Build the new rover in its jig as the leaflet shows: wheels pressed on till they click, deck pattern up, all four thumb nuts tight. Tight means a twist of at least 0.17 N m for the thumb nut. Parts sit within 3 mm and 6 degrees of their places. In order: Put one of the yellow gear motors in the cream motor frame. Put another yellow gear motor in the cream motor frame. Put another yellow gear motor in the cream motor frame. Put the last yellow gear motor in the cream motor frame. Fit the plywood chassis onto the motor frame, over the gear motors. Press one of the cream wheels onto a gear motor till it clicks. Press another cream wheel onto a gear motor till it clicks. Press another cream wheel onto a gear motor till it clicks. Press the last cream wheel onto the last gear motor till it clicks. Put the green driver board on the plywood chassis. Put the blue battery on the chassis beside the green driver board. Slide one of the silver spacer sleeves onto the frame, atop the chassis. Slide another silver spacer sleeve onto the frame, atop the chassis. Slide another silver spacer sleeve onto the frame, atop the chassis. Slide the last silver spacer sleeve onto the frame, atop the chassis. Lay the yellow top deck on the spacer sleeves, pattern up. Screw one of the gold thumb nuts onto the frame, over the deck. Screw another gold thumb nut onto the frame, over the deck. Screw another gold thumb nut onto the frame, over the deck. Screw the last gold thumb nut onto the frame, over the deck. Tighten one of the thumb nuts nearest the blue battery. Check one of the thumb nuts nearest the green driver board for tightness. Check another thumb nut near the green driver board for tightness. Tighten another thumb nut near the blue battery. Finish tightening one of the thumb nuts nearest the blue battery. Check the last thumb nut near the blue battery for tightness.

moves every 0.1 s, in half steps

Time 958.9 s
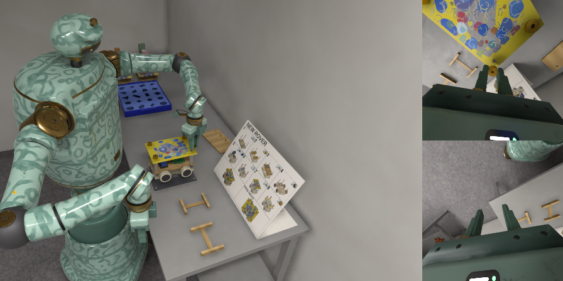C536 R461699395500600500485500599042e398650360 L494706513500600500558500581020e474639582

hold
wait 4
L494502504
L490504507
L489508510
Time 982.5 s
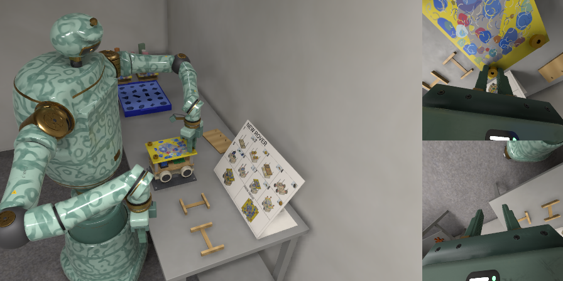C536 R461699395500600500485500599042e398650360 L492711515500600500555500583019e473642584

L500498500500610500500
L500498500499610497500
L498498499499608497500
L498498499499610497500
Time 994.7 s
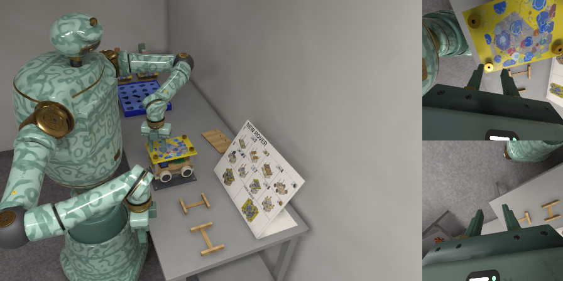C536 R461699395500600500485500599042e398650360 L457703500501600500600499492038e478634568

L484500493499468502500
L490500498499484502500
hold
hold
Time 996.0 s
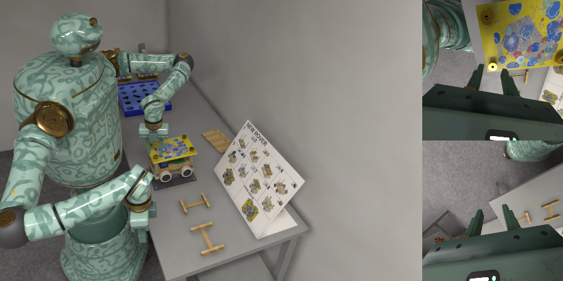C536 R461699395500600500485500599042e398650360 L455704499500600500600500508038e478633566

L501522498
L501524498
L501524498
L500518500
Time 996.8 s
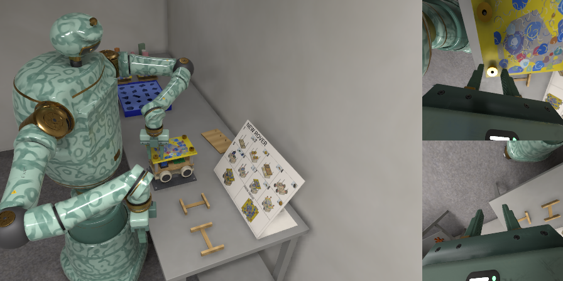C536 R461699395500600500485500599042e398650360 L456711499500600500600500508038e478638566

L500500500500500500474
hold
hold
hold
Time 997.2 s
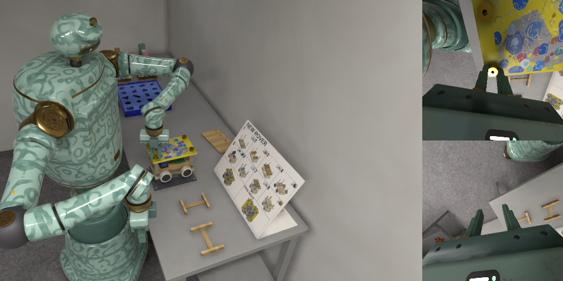C536 R461699395500600500485500599042e398650360 L455711499500600500600500508020e478638566

L500500500500510500500
L500500500500530500500
L500500500501548498490
L502500501501556498500
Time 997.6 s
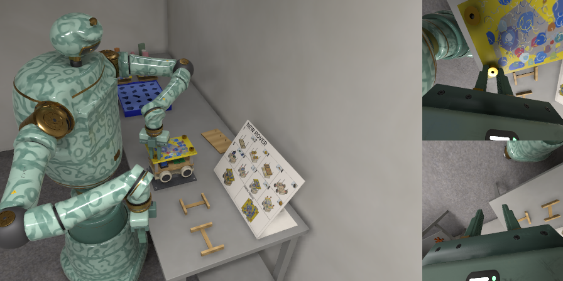C536 R461699395500600500485500599042e398650360 L455711499500600500598500483020e478639566

L502500501500560500500e498518505
L502500501500560500500
L502500501501562498500
L502500501499562497500
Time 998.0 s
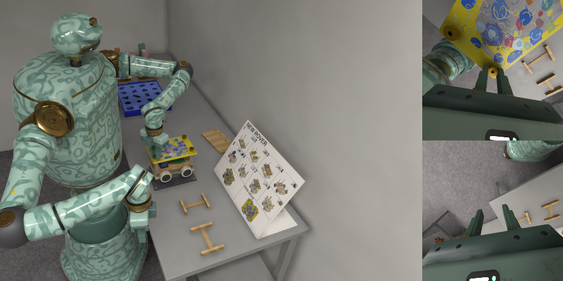C536 R461699395500600500485500599042e398650360 L455711499500600500581501442019e478642566

L502500501499562497500
L502498501499562497500
L502498501501562498500e498520505
L502498501501560498500
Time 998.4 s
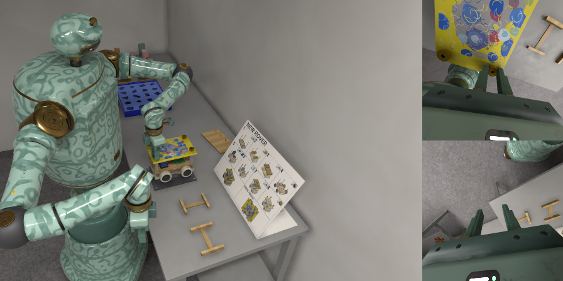C536 R461699395500600500485500599042e398650360 L455711499500600500547500412019e477646567

L502498501498558499500
L502498501498554499500
L503498499499540497500
L503498499501520498500
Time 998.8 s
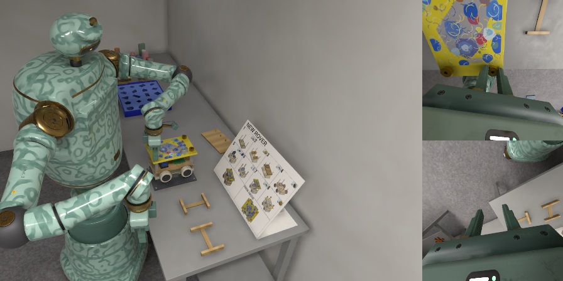C536 R461699395500600500485500599042e398650360 L455711499500600500516500401019e477648568

hold
hold
L502498501498516499500
L502498501498534499500
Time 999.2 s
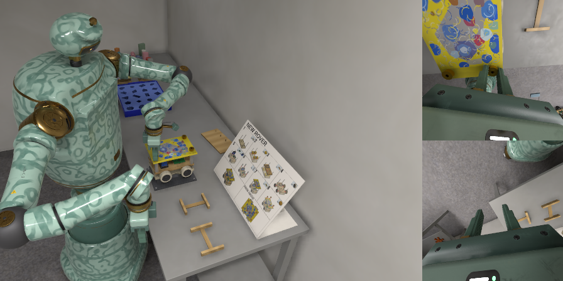C536 R461699395500600500485500599042e398650360 L455711499500600500511500401019e477649568

L502498501501540498500
L502498501501538498500
L502498501499524497500
L502498501498510499500
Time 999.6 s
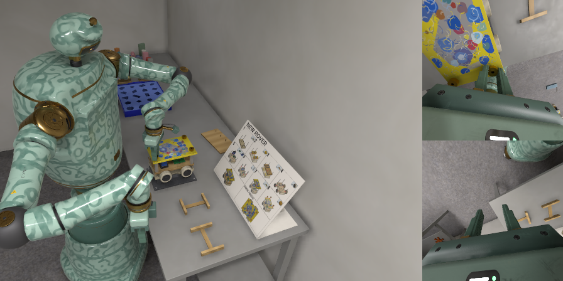C536 R461699395500600500485500599042e398650360 L455711499500600500486500401019e477650568

hold
hold
L500498500500516500500
L500498500500534500500
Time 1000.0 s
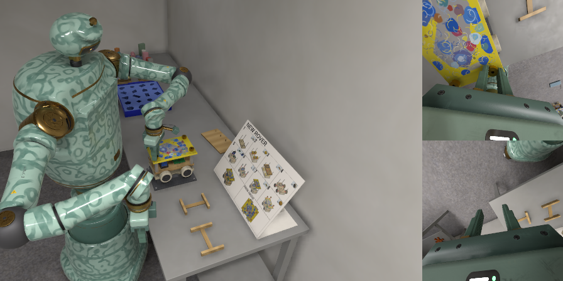C536 R461699395500600500485500599042e398650360 L455711499500600500477500403019e476650568

L500498500501542498500
L500498500499538497500
L500498500498524499500
L500498500500510500500
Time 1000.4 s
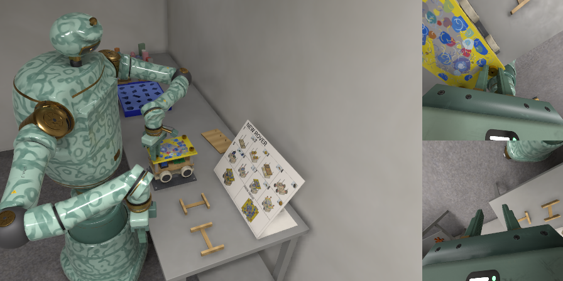C536 R461699395500600500485500599042e398650360 L455711499500600500457500410019e476651568

hold
hold
L500498500500516500500
L500498500500532500500e497514503
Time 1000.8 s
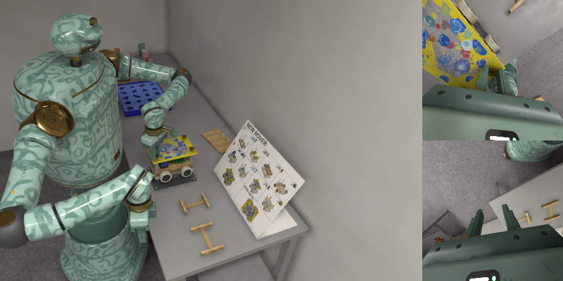C536 R461699395500600500485500599042e398650360 L455711499500600500451500413019e476652568

L500498500500540500500
L500498500500536500500
L500498500500524500500
hold
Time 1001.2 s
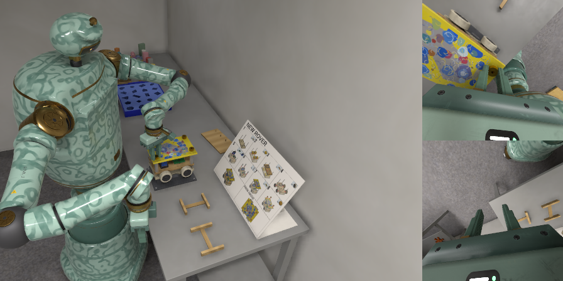C536 R461699395500600500485500599042e398650360 L455711499500600500434500425019e475654568

hold
L500498500500502500514
hold
hold
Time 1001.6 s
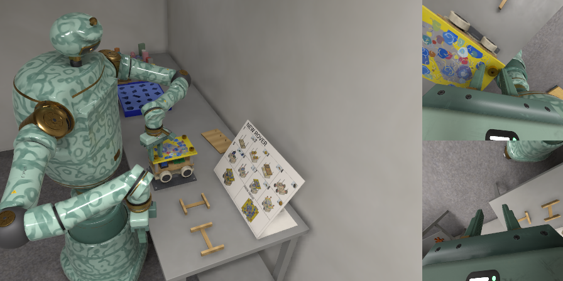C536 R461699395500600500485500599042e398650360 L455711499500600500433500425033e476654568

hold
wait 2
L498488499
L500472500500498500500
L507458503500490500500
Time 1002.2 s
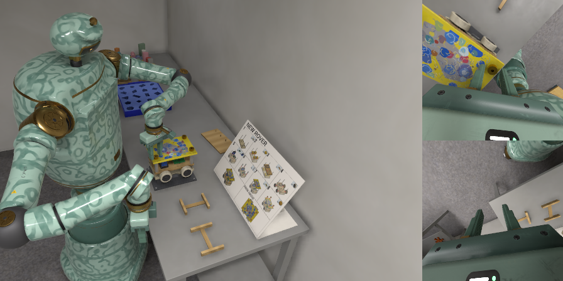C536 R461699395500600500485500599042e398650360 L455708499500600500434500425033e476651568

L517452510500478500500
L536458517500458500500
L551474523500438500500
L564492529500424500500
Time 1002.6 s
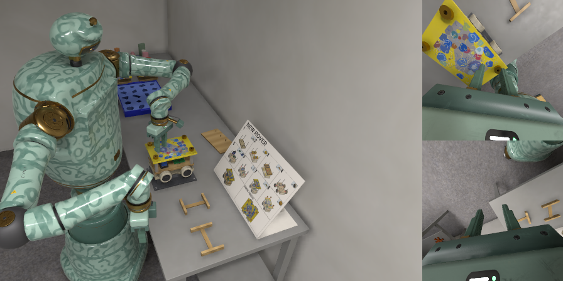C536 R461699395500600500485500599042e398650360 L462700502500600500458500409033e477642573

L572504530500416500505
L575508532500412500500
L574508531500412500500e491496533
L573508533500414500500
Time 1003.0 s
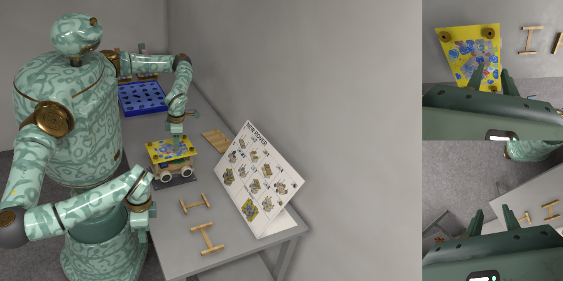C536 R461699395500600500485500599042e398650360 L478701509500600500521500402038e475640581

L569508531500420500500
L557506524501434498500
L542504519501448498500
L525502512500468500500
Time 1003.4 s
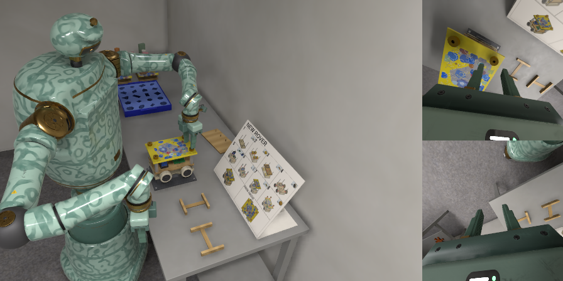C536 R461699395500600500485500599042e398650360 L490703514500600500566500425038e474639584

L513500506500484500500
L505500502
hold
hold
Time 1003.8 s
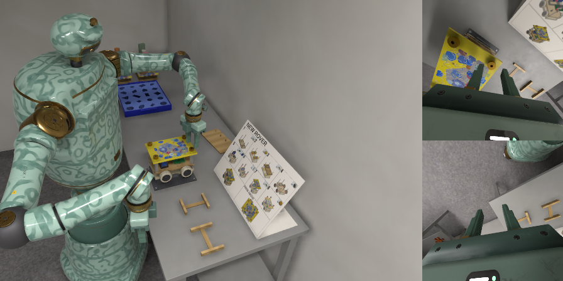C536 R461699395500600500485500599042e398650360 L492703515500600500571501429038e474638584

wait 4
L497502501
L497508501
L497516501498498499500
L498522499
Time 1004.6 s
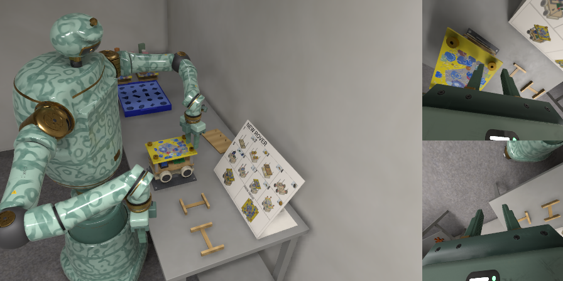C536 R461699395500600500485500599042e398650360 L492704515500600500571500429038e474640584

L496526498500500500500
L497524501
L497518501
L497512501
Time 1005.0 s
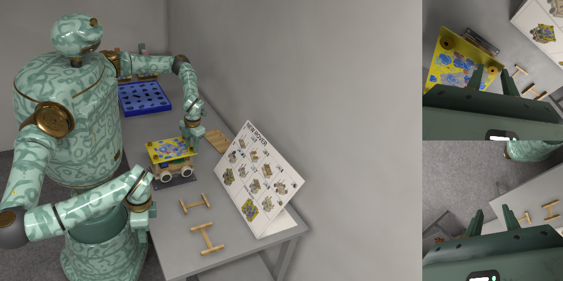C536 R461699395500600500485500599042e398650360 L492710515500600500571500430038e473643584

hold
hold
L500500500
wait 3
L500498500500500500474
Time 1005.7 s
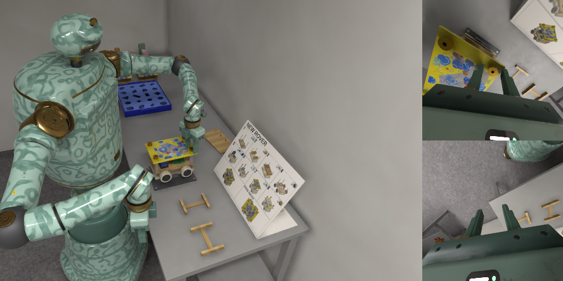C536 R461699395500600500485500599042e398650360 L492711515500600500571500430038e473643584

hold
hold
hold
L500500500500508500500
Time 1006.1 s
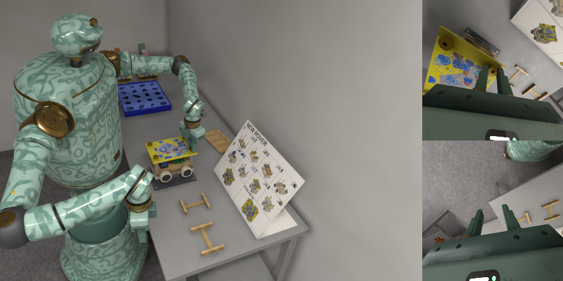C536 R461699395500600500485500599042e398650360 L492711515500600500571500430020e473643584

L500500500500522500500
L500500500500526500490
hold
hold
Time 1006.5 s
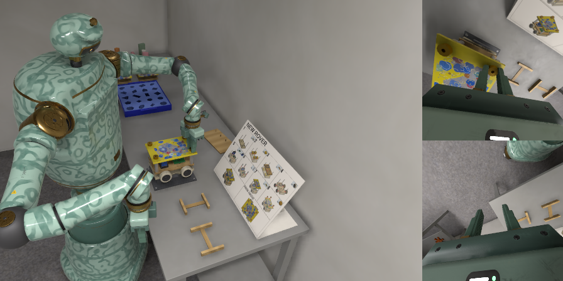C536 R461699395500600500485500599042e398650360 L491711515500600500561500421019e473644584

hold
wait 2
L500498500499518497500
L500498500499534497500
L500498500500542500500
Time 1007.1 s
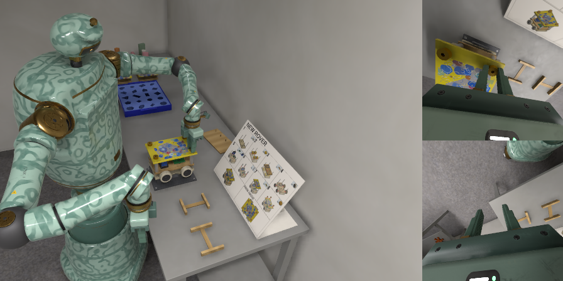C536 R461699395500600500485500599042e398650360 L491711515500600500551500414019e473645584

L500498500500540500500
L500498500500526500500
hold
hold
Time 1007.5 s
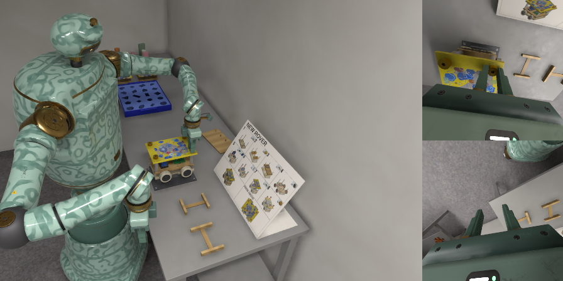C536 R461699395500600500485500599042e398650360 L491711515500600500535500406019e473646584

L500498500498494499500
L500498500498486499500
L500500500500486500500
hold
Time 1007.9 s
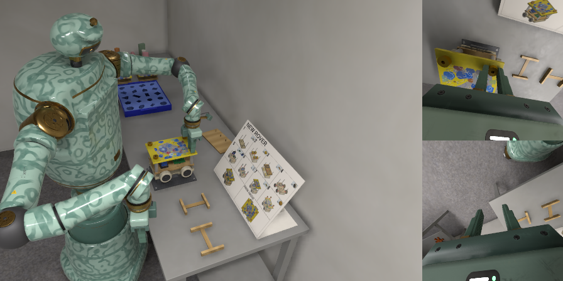C536 R461699395500600500485500599042e398650360 L492711515500600500541500409019e473645584

hold
L500500500501510498500
L500500500501520498500
L500500500500518500500
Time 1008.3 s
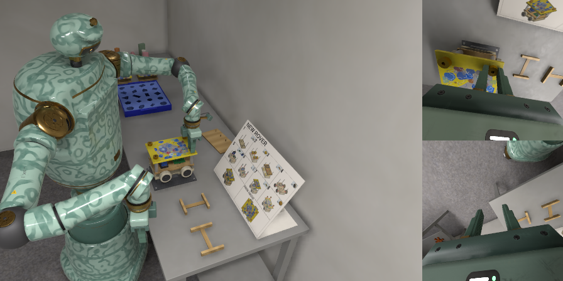C536 R461699395500600500485500599042e398650360 L492711515500600500537500407019e473646584

hold
hold
L500500500498502499514
hold
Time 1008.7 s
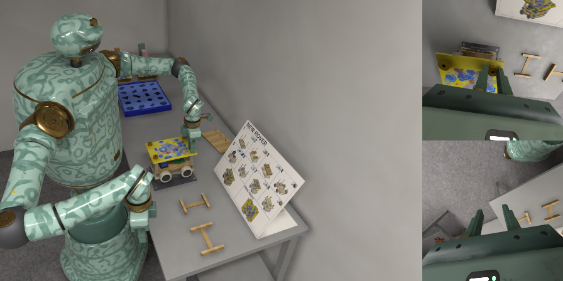C536 R461699395500600500485500599042e398650360 L492711515500600500533500405022e473646584

L500498500500502500500
L497498501
hold
hold
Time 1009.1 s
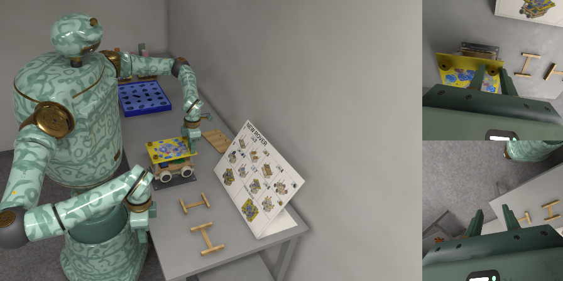C536 R461699395500600500485500599042e398650360 L491711515500600500532500405033e473646584

hold
L500486500
L498470504
L493458516500506500500
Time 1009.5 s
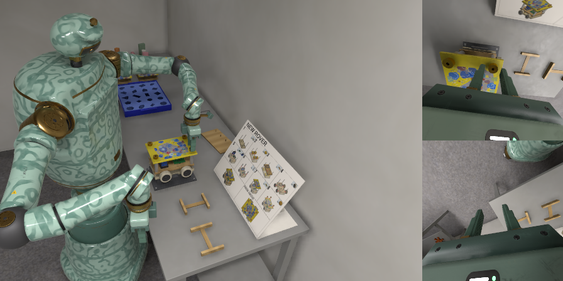C536 R461699395500600500485500599042e398650360 L491707516500600500531500405033e473644585

L485454533500510500500
L473468558500518500500
L464488578500524500500
L465504583500524500500
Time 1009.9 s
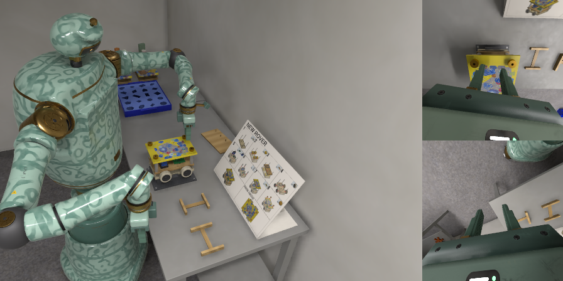C536 R461699395500600500485500599042e398650360 L485702529501600499518499402033e467640597

L470510570500520500505
L479510546502514501500
L490506522
L495502506
